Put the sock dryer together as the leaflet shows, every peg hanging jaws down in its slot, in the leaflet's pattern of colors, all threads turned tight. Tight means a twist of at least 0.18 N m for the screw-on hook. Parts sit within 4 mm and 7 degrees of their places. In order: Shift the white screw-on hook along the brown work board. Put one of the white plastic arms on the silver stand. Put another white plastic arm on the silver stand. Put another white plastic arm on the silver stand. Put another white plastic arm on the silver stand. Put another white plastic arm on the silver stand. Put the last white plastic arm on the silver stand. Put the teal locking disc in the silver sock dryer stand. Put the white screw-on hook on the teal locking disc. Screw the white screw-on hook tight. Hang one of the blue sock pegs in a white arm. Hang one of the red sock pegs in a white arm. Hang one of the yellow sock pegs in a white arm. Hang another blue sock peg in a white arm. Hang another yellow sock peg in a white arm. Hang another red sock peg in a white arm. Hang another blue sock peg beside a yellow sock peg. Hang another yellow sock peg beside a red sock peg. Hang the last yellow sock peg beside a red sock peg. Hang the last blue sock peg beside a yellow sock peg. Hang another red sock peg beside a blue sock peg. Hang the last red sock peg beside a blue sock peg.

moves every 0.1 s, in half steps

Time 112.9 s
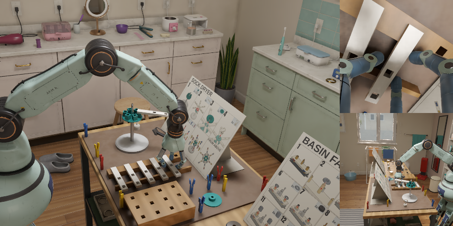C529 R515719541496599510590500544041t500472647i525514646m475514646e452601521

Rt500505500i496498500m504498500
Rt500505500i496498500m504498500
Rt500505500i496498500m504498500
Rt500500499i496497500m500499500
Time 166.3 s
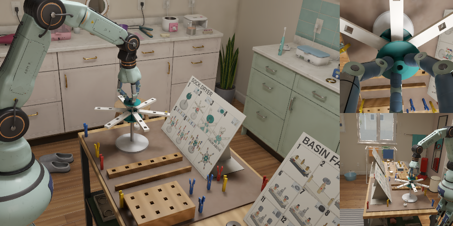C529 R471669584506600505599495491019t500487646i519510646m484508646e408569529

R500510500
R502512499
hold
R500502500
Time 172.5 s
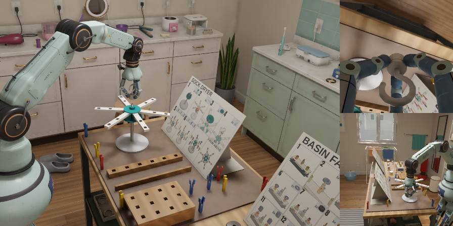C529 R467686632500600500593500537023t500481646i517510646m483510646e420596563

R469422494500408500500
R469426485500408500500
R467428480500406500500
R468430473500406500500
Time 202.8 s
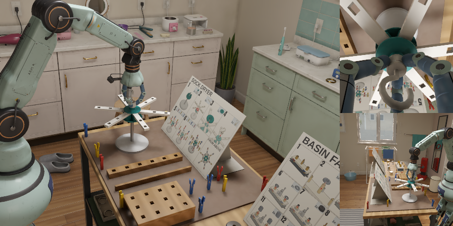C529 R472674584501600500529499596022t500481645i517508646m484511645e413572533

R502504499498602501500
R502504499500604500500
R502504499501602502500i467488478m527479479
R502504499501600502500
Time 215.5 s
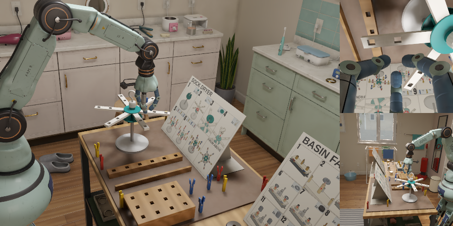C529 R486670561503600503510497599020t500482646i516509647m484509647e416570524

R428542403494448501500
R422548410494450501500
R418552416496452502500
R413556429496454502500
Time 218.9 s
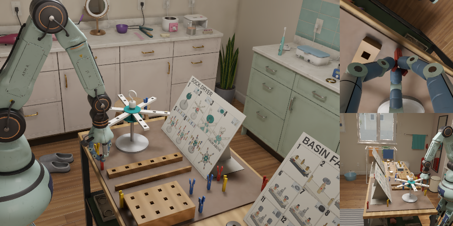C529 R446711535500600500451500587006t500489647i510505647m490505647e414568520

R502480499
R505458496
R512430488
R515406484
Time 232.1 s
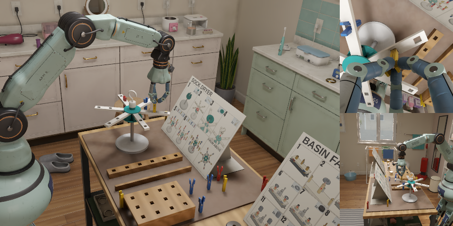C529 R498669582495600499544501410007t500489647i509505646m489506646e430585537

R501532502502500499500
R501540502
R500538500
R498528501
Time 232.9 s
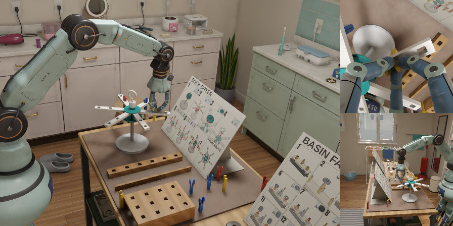C529 R498679582495600499544502410009t500488647i510505646m489506647e432587538

Rt500496500i504502500m496502500
hold
Rt500497500i502501500
Ri501501500
R500496500t500498500i502502501m499501500
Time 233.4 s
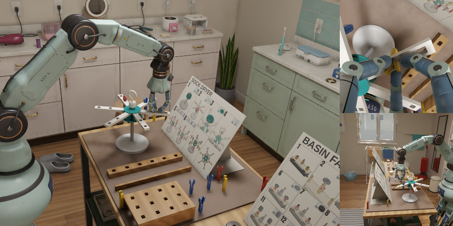C529 R498679582495600499544502410017t500483647i514507646m485508647e432587538

R500480500t500498500m499501500
R500464496500498500500i502501500
R511466475500492500500i501501500
R524478450500482500500
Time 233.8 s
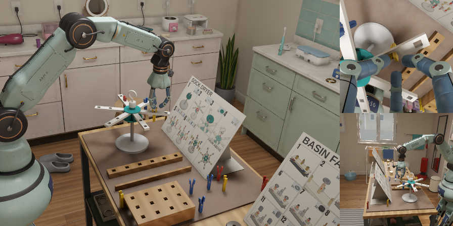C529 R499673580495600499547502412020t500481647i516509647m484509647e431585537

R536490420502470499500
R546498398504460498500
R551508389503454497500
R551518389501450497500
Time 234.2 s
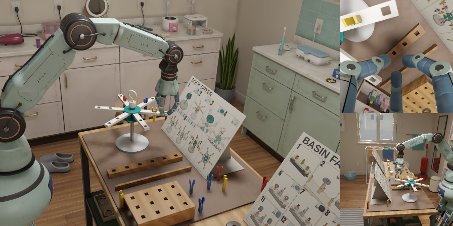C529 R508672560496600500570503428021t500481647i516509647m484509647e434583527

R549536395501446497500
R547552400501446497500
R544560403501446497500
R544560403500446496500
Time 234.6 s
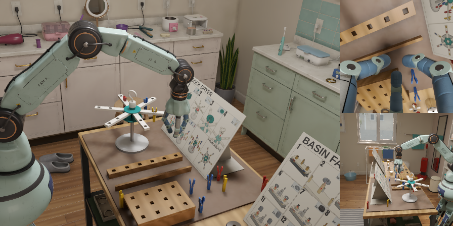C529 R518683537497600501592503462021t500481647i516509647m484509647e441588519

R547554400500448496500
R548548397500450496500
R543544402500454496500
R540542409499462498500
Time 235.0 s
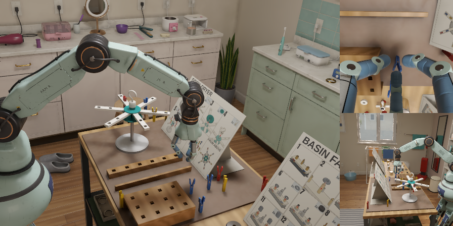C529 R528694515499600501600501499021t500481647i516509647m484509647e450595510

R530536434499472498500
R518528461499482498500
R508514483
hold
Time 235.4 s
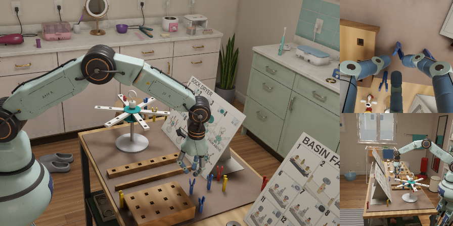C529 R533700505499600501599501514021t500481647i516509647m484509647e454601505

hold
hold
R500526500499498498500
R497550499499496498500
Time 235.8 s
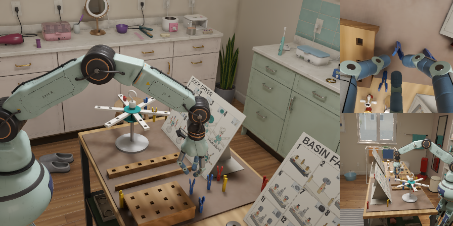C529 R533702505500600500599500514021t500481647i516509647m484509647e454602505

R497554499499496498500
R500542500
R500526500
hold
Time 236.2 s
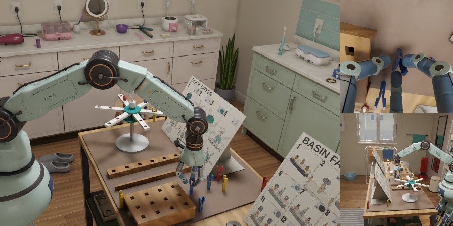C529 R533711505501600500599499516021t500481647i516509647m484509647e457605505

hold
Rt500506500i496497500m505497500
hold
Rt500506500i495497500m505497500
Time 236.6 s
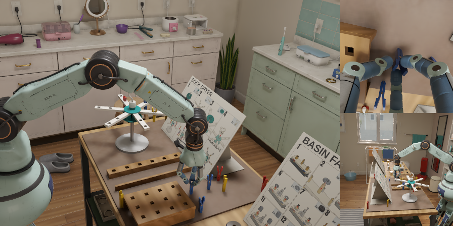C529 R533711505501600500599499516014t500486647i513508647m487507647e457605505

Rt500506500i495497500m505497500
Rt500506500i495497500m505497500
Rt500504499i497498499m506497499
Rt500503498i495497497m505497497
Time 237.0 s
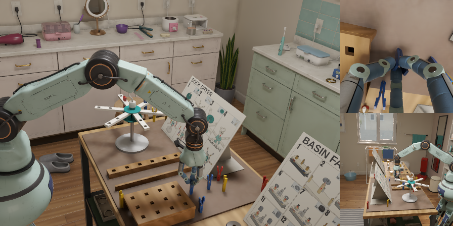C529 R533711505501600500599499516007t500490648i511506648m490505648e457605505

Rt500504497i494497496m506497496
Rm505497496
hold
hold
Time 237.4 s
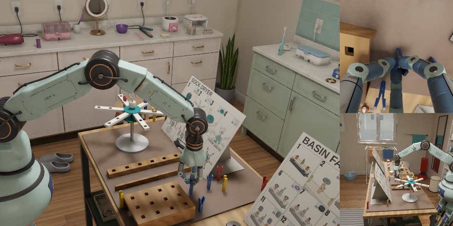C529 R533711505501600500599499516006t500490647i510506647m490505647e457605505

R497476503500498500500
R490450507500494500500
R467432524500488500500
R442424541500482500500
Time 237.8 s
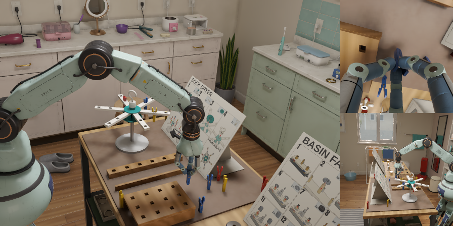C529 R530702507501600500598499521006t500490647i510506647m490505647e452598506

R425424553500478500500
R417428559500474500500
R414430563500472500500
R414430563503470501500
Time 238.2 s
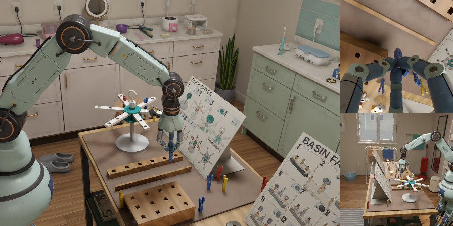C529 R510684522503600501591497541006t500490647i510506647m490505647e435580511

R414428563503470501500
R415428565500470500500
R413432565500468500500
R412434568503468501500
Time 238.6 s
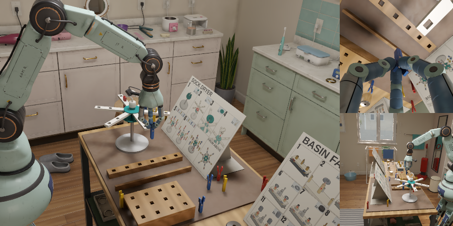C529 R494670534504600501581496559006t500490647i510506647m490505647e416568514

R410440569503470501500
R409450571500472500500
R406464578500472500500
R406480578501474502500
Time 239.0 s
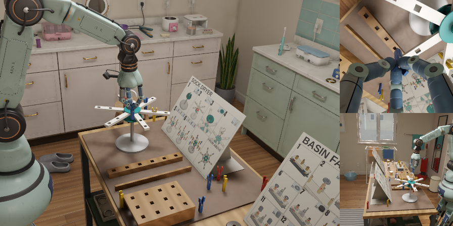C529 R471659552505600503564495577006t500490647i510506647m490505647e399562513

R414500572501478502500
R429516561503482501500
R454528540503488501500
R480530518
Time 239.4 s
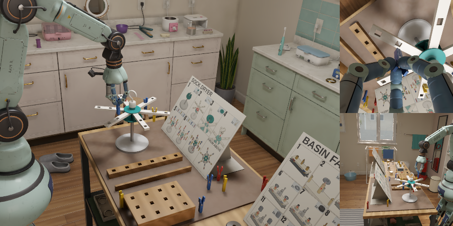C529 R458662562505600504555495583006t500490647i510506647m490505647e393561514

R494520507501498502500
hold
hold
hold
R499506498503504501500
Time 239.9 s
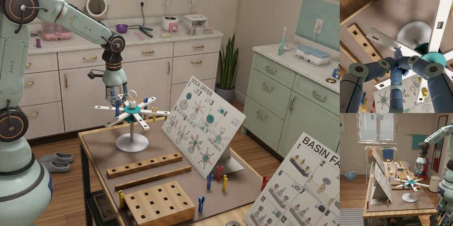C529 R458664563504600504555495584006t500490647i510506647m490505647e394561514

R499510498505506502500
R499510498
R499510498
R500512500
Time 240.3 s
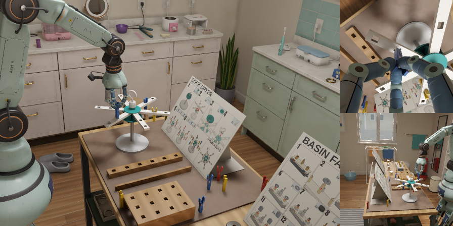C529 R458666563503600506557493582006t500490647i510506647m490505647e394561514

R500514500
hold
hold
R500500500
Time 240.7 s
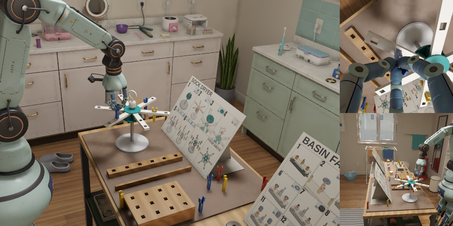C529 R458668563503600506557493582006t500490647i510506647m490505647e395561515

hold
R500504500
R500516500
R501532502i495496497m506498497
R501538502
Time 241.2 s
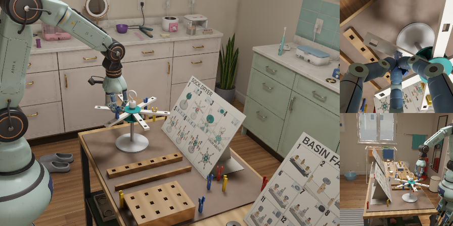C529 R458672563503600506557493582006t500490647i510506647m490505647e397562516

R500536500
R499526498
R500516500t500502499i496498498m504498498
R500510500t500501499i499499499m501499499
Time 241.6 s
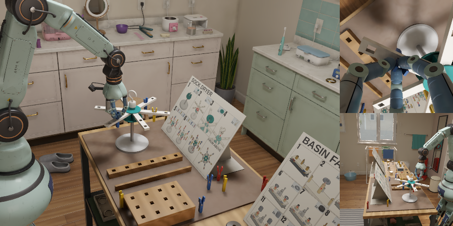C529 R458678563503600506557493582006t500490647i511506647m491506647e399563518

R500506500t500499500i501501500m499501500
R500504500t500497500i503502500m497502500
Rt500495500i504502500m496503500
Rt500494500i504503500m495502500
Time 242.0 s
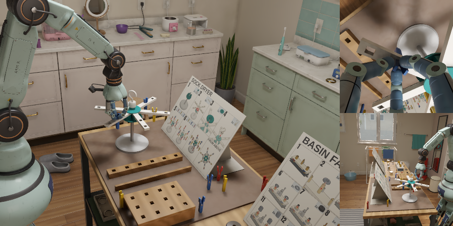C529 R458679563503600506557493582011t500488647i513507647m489507647e400563518

Rt500496500i502501500m497501500
R500496500t500497500i502501500m497501500
R500480500
R500462496500504500500
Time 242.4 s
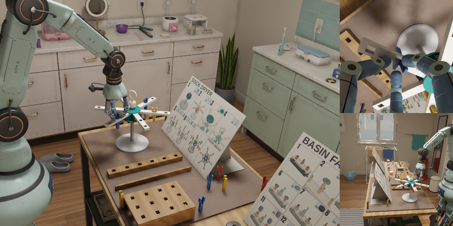C529 R458677563503600506557493582020t500482647i516509647m484509647e399563518

R503462477500516500500
R506468451500528500500
R512482420499546503500
R518492393499564503500
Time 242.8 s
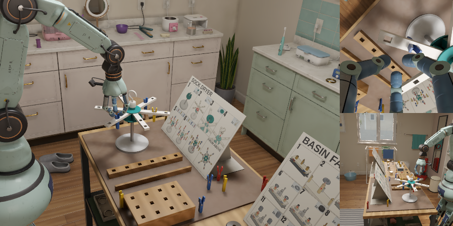C529 R459670552504600505573494568021t500482647i516509647m484509647e393560512

R520500384501574502500
R519508382501580502500
R519518382500584500500
R519528386500586500500
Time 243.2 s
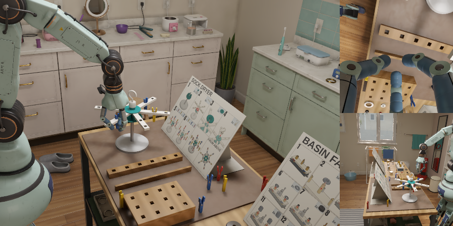C529 R463672527505600505599494515021t500482647i516509647m484509647e390560507

R520540388500588500500
R520552392500586500500
R517562396500582500500
R517566400502578499500
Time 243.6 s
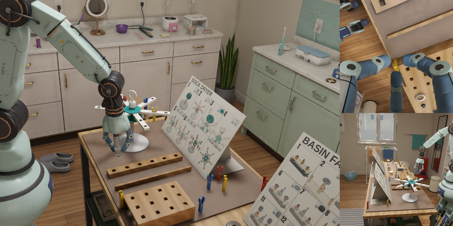C529 R467682503507600503588495452021t500482647i516509647m484509647e398561505

R514568408502570499500
R511568418499562498500
R509556443499544498500
R505540467499528498500
